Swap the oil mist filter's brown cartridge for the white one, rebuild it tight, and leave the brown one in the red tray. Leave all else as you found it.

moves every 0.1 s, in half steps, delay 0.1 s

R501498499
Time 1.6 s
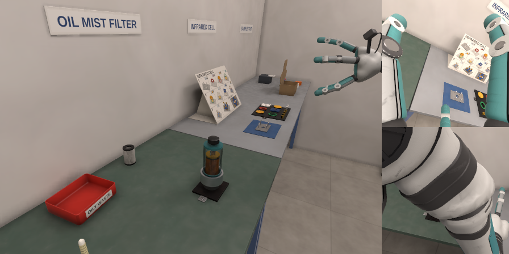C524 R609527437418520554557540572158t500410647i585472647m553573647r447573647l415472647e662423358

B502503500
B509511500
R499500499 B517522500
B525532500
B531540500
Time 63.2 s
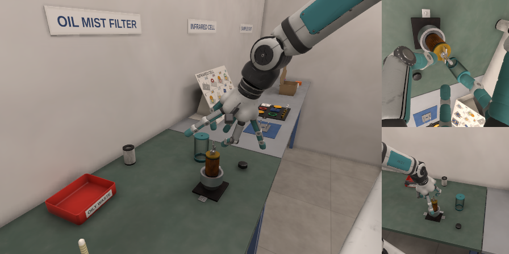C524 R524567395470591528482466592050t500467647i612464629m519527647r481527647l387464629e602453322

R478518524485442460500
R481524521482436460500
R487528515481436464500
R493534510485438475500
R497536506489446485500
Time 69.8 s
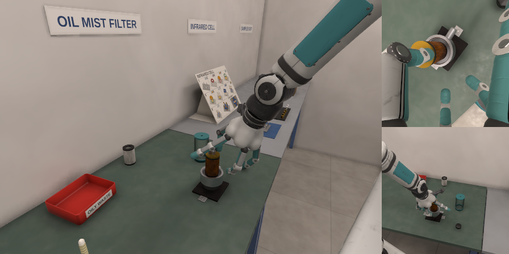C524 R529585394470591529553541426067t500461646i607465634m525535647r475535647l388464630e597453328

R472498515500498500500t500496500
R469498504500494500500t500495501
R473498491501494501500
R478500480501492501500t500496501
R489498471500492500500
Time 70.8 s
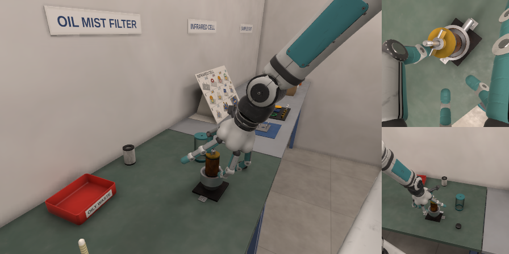C524 R524585387468591527558542430073t500453647i607465634m525535647r475535647l388464630e597453326

R533498506500506500500t500505499
R529498516500508500500t500505499
R520498526500510500500t500504500
R507498534500508500500t500502500
R495500536500506500500
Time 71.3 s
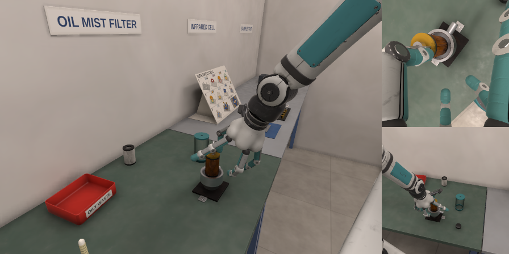C524 R530585392469591529554542427068t500461646i607465634m525535647r475535647l388463630e598453326

R486500530t500498501
R476498521500498500500t500496501
R469498510500496500500t500495502
R470498497500494500500t500494502
R474498487500492500500t500495501
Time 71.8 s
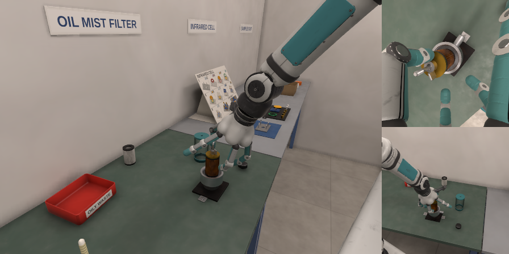C524 R523585396469591529555541427069t500458647i607465634m525535647r475535647l388463630e593454330

R483498477500492500500t500496500i504499497
R493498469501492501500
R507498466t500501500
R518500468i503499497
R529498477t500504499
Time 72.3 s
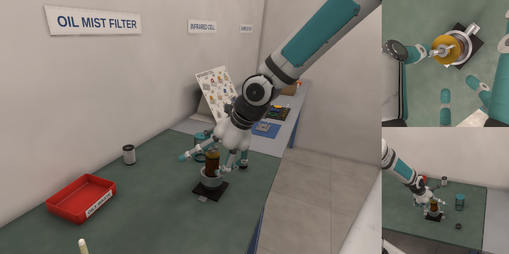C524 R522585388468590528558542430073t500453648i611464631m525535647r475535647l388463630e596454327

R533498487t500505499
R534500498499504499500
R532500510499508499500t500505499
R524498522500510500500t500505499
R516498530501508501500
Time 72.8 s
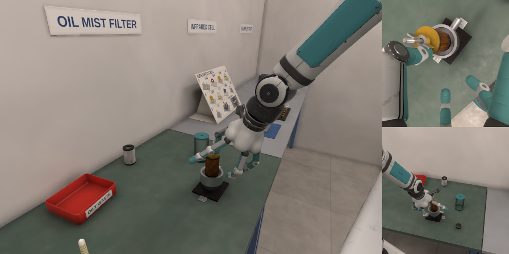C524 R529585389469591529555542428069t500459646i612464630m525535647r475535647l388463630e599453325

R502498534499506501500
R490498534t500498500
R479498527
R471498517t500495501
R470500503500496500500
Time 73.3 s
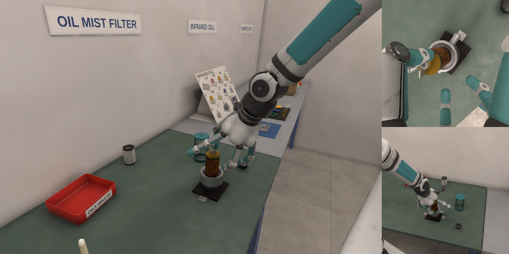C524 R525585396470591529553541426069t500459646i612464629m525535647r475535647l388463630e595454330

R473498491501492501500
R482498481501492501500
R489498476500494500500
R494496489494502495500
R496492504485510489500
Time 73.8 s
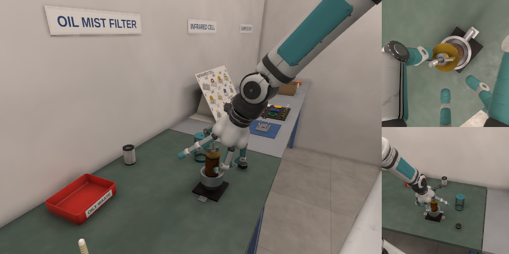C524 R520585393470592527557540428070t500457646i612464629m525535647r475535647l388463630e593454330

R497490519477518484500
R496488526471522479500
R494488527471526476500
R496488526472526474500
R498490520478520480500
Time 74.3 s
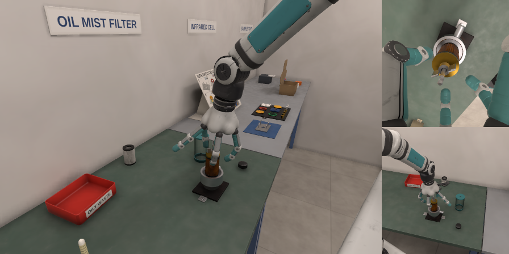C524 R519582398493600506544509411070t500457646i612464629m525535647r475535647l388463630e583458340

R499494513485512487500
R502496504494506495500
R504498501499502499500
hold
hold
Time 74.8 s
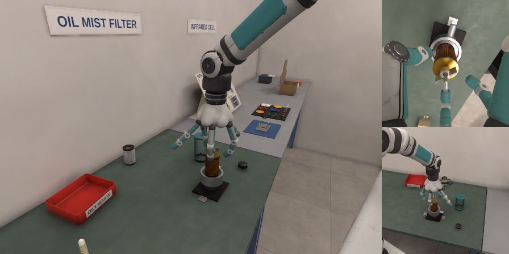C524 R519582400500600500539500408070t500457646i612464629m525535647r475535647l388463630e580460343

Rt500501501m499498500r501498500l499500499
Rt500504501m497495500r503495500
Rt500508500m495493500r505493500
Rt500510500m493491500r506491500
Rt500511500m493491500r507491500
Rt500511500m493490500r507491500
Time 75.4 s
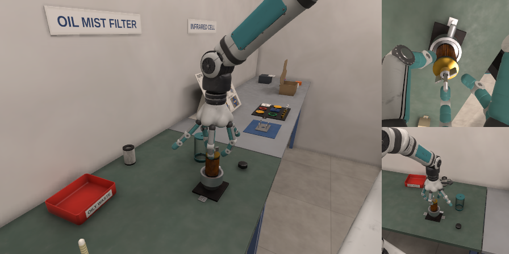C524 R519582400500600500539500408047t500468647i612464629m518525647r481526647l389464631e580460343

Rt500511500m493490500r507491500
Rt500511499m493490499r507490499
Rt500506499m496495499
Rt500506500m496495500
Rt500504500m497497500r502496500
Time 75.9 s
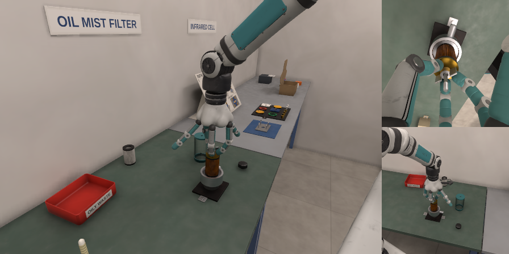C524 R519582400500600500539500408019t500482646i612464629m510514647r490514646l389464631e580460343

Rt500501500m499499499r500499500
Rt500504498i498500501m497496498r503496499l499500499
Rt500507496i494502505m496494496r505494496l502501502
R501496499t500509495i494502505m494492495r506493495l505502504
R501484499i494502505r505494496l507502505
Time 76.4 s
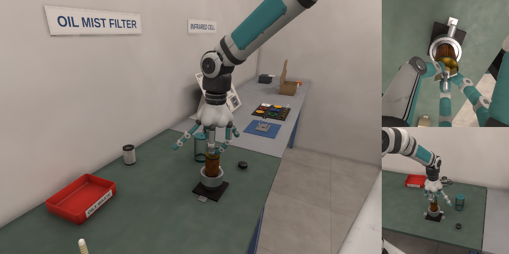C524 R519581400500600500539500408012t500486645i608465633m508512646r492511646l392465634e580460343

R501470501i494502505l507502505
R503460500i494502504l506502504
R503456500i494502504l506502504
R503450500i494502504l507502504
R500448497i493502504l507502504
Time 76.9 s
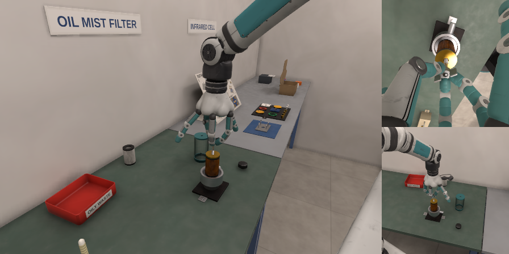C524 R519571400500600500539500408012t500486645i599468640m508512646r492511646l402468640e584458340

R484458485500494500500i493502504l507502504
R462474468500486500500i493502504l507502503
R438498452500480500500i494502503
R422522443500476500500
R421540439500474500500
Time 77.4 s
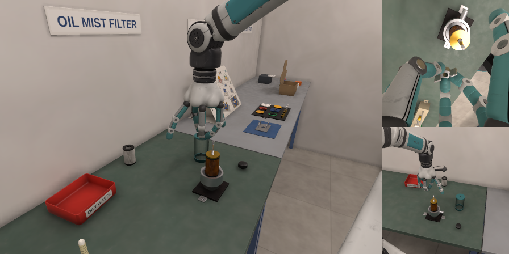C524 R505567390500600500552500414012t500486645i590471645m508512646r492511646l411471645e580459337

R424548441499476501500
R428554443499478501500
R429560447499478501500
R435568449500480503500
R440574453500482503500
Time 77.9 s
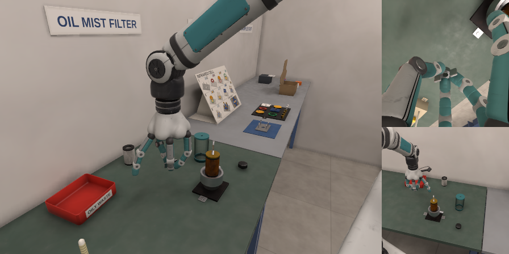C524 R485584374501600500569500428012t500486645i589471645m508512646r492511646l411471645e563466338

R446580459499484501500
R454588464500488500500
R468594473501490501500
R481594483500492503500
R493574493
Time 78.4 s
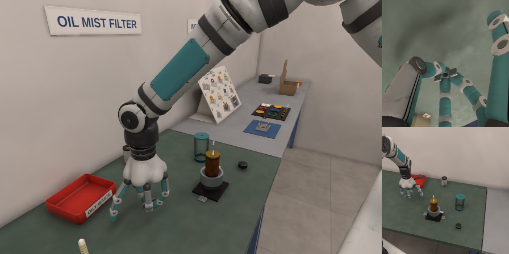C524 R473609365501600500577500436012t500486645i589471645m508512646r492511646l411471645e546480340

R501546499
R504520498
hold
R503498500m496492496
hold
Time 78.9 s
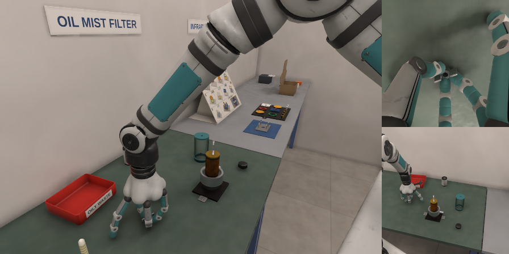C524 R473616365500600500577500437012t500486645i589471645m508512646r492511646l411471645e543483341

Rt500505498m497494497r504496498
Rt500502499m498498499r501499499
R503496500500502500500t500500499m500501500r500501500
Rt500500499r499501500
R501496501500502500500t500499500
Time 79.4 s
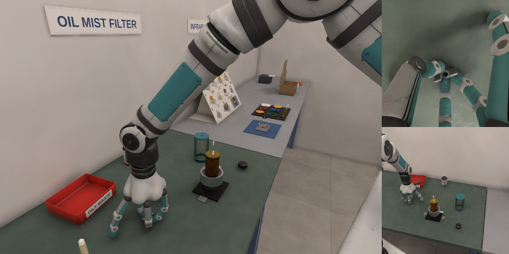C524 R473616365500600500577500436015t500485645i589471645m509513647r491512646l411471645e543483341

Rt500499500m500501499r499501499
R503498500500502500500t500497500i503499499m502503499r498503499l497499499
R503494500500504500500t500493500i510497495m505506500r496506500l490497495
R503488500t500489501i513496492m507509501r494509501l487496493
R503466500500508503500t500488501i513496492m507510501r493510501l487496492
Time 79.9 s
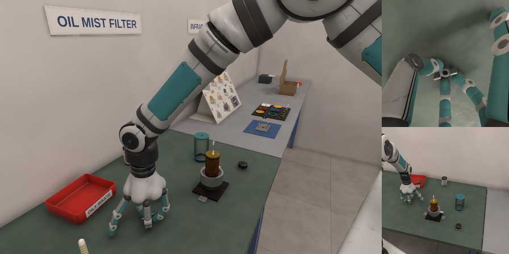C524 R473615365500600500575500434028t500477646i597468641m513518646r487517646l403468641e543483341

R502444504500518503500t500488501i513496491m507510501r493511501l488496492
R495432520502546507500t500488500i510497492m507510500r493511501l490497492
R489434539502574510500t500489500i506498494m507510500r493510500l493498494
R486444554499584513500i503499497r494507500l497499497
R483454560499586516500t500496500i502499498m503504500
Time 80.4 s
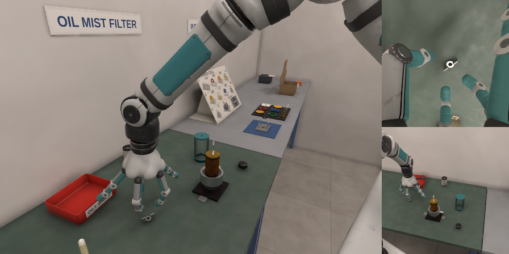C524 R470599373493600502534504406064t500459647i609465633m523532647r477532646l391465633e551476341

R482462565499586518500
R481466566498586520500i504499496l496499496
R481472569495586520500
R481476572494584522500
R479480573494584524500i502499498l498499498
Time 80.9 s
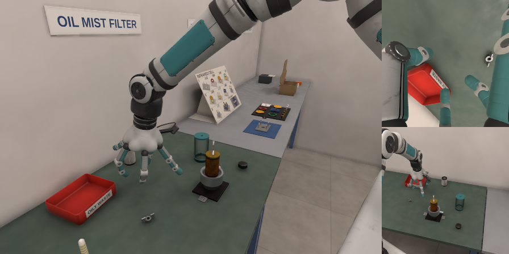C524 R463590392479597510453499412068t500458647i609465633m524534647r475534647l390465632e553476346

R481482572491584527500
R479484570490582529500
R479486573487582529500i504499496l496499496
R478488575484580529500
R478492575483580531500
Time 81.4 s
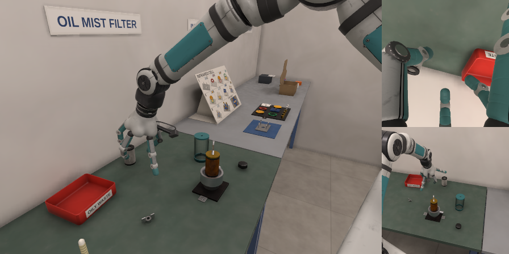C524 R456587413467592520408473472068t500458647i609464632m524534647r475534647l390465632e553479352

R478496575482580532500
R478498575479578532500
R482504565480566528500
R488508549485550522500
R494506524492528512500
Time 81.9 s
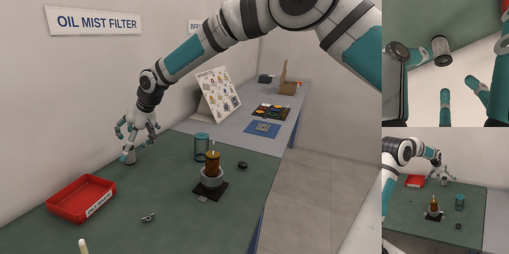C524 R450588431460587529422451539068t500458647i609465632m524534647r475534647l390465632e549487360

hold
hold
hold
R482512516
R463530534
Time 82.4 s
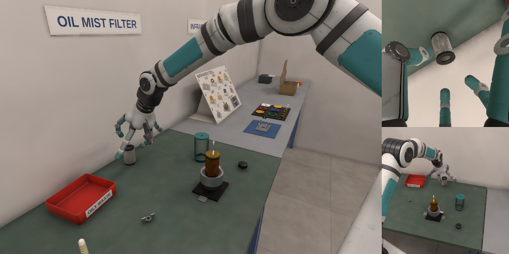C524 R448589433459587529424450542068t500458647i609465632m524534647r475534647l390465632e547490361

R469558531
R481570518
R493562507
R501544501
R504522498
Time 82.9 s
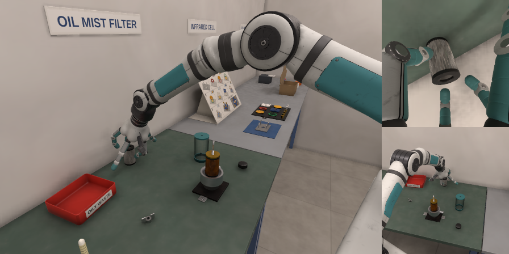C524 R442605438460587529424451542068t500458647i609465632m524534647r475534647l390465632e541504366

hold
R503498500
hold
Rt500502500m499498500r501499500
Rt500505500m497495500r503496500
Rt500508500m495493500r505493500
Rt500510500m494491500r507492500
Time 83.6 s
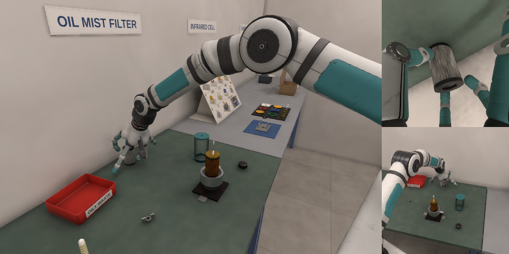C524 R442606438460587529424450542062t500461647i609465632m522531647r477531647l390465632e541505366

Rt500511500m493491500r507491500
Rt500502499m499498499r501499499l497499497
Rt500506497i502499498m496495497r503496497l499499498
Rt500512494i499500501m493491495r507491495l501500501
R503496500t500515493i496501503m492489494r509489494l504501503
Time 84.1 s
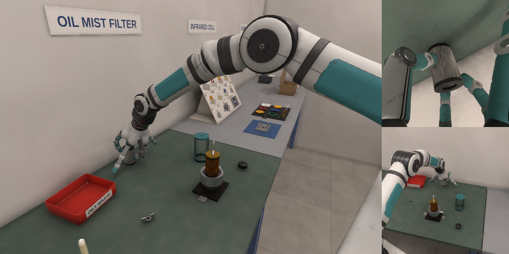C524 R442606438460587529424450542045t500470646i609465633m518524646r481525646l391465633e541505366

R501484501496502496500i494502505r508490495l505502504
R503470500491502489500i494502505m492490495r508490495l506502504
R507460495492500490500t500512495i494502505l506502504
R518456486495500493500i496501503l506502504
R542464465m491492496l507502504
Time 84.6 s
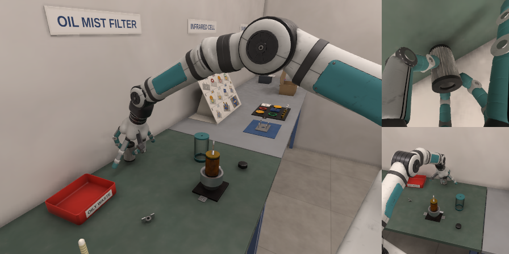C524 R443600437465590525421457545041t500472645i601467639m517522645r482524645l399467639e542502366

R564478445499498499500l507502504
R575490436
R577498433r509491495l505502503
R577506433500498500500
R576512434
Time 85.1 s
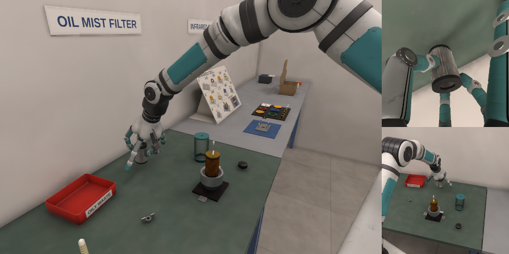C524 R461597422466591525421458544041t500472645i600467640m517522646r482523645l408470644e553481356

R565522443499498499500
R552530455
R530536476
R512534492
R503520500m490492495r509491496l501500500
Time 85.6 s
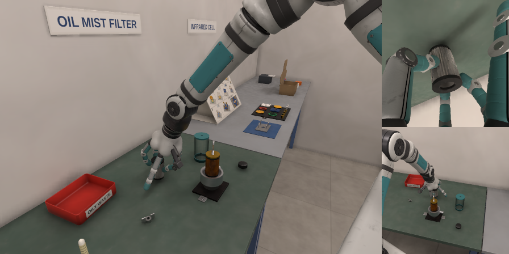C524 R474604410466591524420458543041t500472645i600467640m517522646r482524645l410471645e556477354

hold
hold
Rt500506497m495495497r506494497
R503500500500502500500t500501500m500499500r501499500
Rt500499500m501500500r500500499
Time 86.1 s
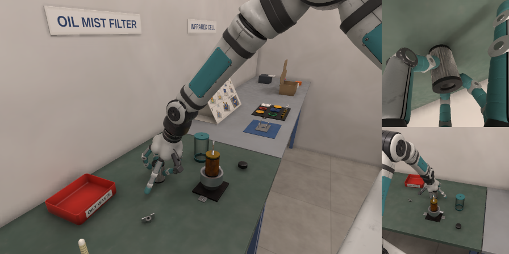C524 R474606410466591524420459544043t500473645i600467640m517524646r481525646l411471645e556478354

R501498499500502500500t500499500r500500499
R503498500500502500500t500498500m500500499r500500499
R501498501500502500500
R501494501500504500500t500495500m502504500r498503500
R503486500t500492501i506498495m505508501r496506501l489497494
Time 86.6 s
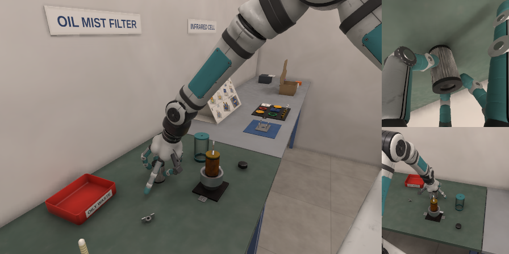C524 R474606410467591525421459546047t500470645i600467640m518525646r480527646l411471645e555478354

R503464500501498501500i509497493m505507501l487496492
R503442500500490500500t500495501i507498495m503504500r498503500l487496492
R506424500505476494500r500501500l488496491
R511414499512460487500i505499496l491497493
R524416495519442482500i506498495l492497494
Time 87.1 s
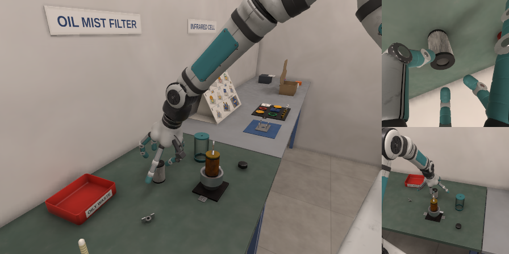C524 R475590410467591523412461529061t500462646i608465634m523531646r477532646l393465634e563470349

R538422491523428478500l495498496
R549428488524422476500
R555432487523420475500i502499498l499500499
R562440486520420472500
R564444486518420471500
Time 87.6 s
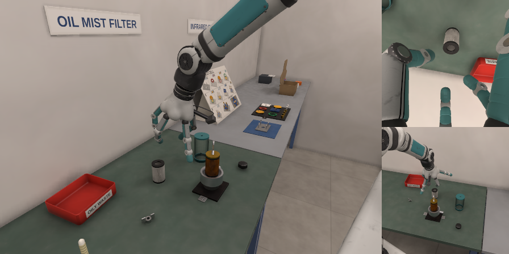C524 R489571407472594521413484454062t500462646i612463630m523532646r477532646l388464630e577461341

R567450485513418468500i501500499
R571456484505420467500
R576466482500420467500
R578478482494418468500i502500498
R576504485492418471500
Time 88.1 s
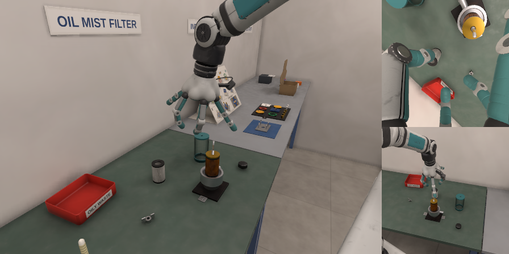C524 R509560402488599509470505405062t500462646i611464631m523532646r477532646l387464629e586456336

R567530485492420476500i503499497
R545556489492428482500
R521572495494440489500
R508574500497464494500i502499498
R503564500
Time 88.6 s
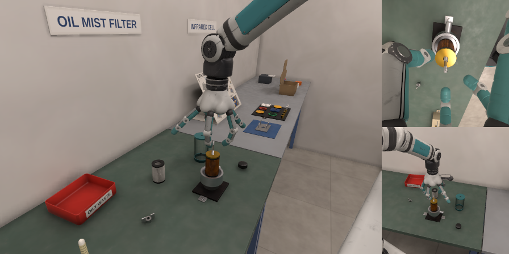C524 R519576400500600500529500404062t500462646i612464630m523532646r477532646l387464629e582459341

R503552500
R503540500
R503522500
hold
hold
